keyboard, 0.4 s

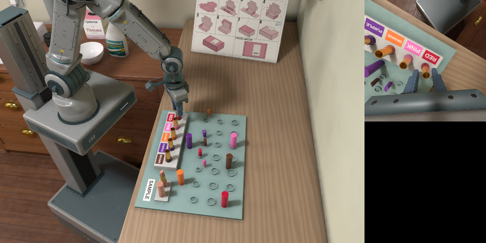R -71 839 859, 0 100 0, -41 0 91, 28. Camera 912, -5 72 69, 100 6 0

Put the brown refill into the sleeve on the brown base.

> r10
